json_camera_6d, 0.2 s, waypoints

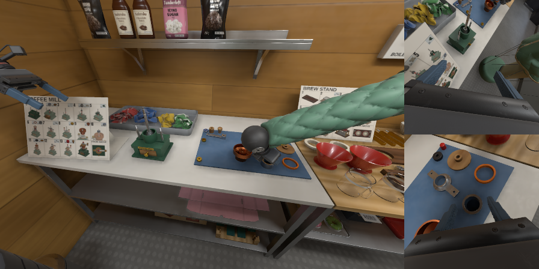R 291 98 590, 57 40 72, 53 49 -69, 70. L -525 -118 471, 69 57 45, 21 43 -88, 110. Camera 487, 0 -82 -58
{"right": {"position": [0.291, 0.098, 0.590], "rotation": [0.628, -0.776, -0.063, 0.532, 0.487, -0.693], "gripper": 0.070}, "left": {"position": [-0.525, -0.118, 0.471], "rotation": [0.692, -0.700, -0.174, 0.214, 0.429, -0.877], "gripper": 0.110}}

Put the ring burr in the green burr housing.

{"right": {"position": [0.298, 0.109, 0.605], "rotation": [0.628, -0.776, -0.063, 0.532, 0.487, -0.693], "gripper": 0.070}, "left": {"position": [-0.525, -0.118, 0.471], "rotation": [0.693, -0.700, -0.174, 0.214, 0.430, -0.877], "gripper": 0.110}}
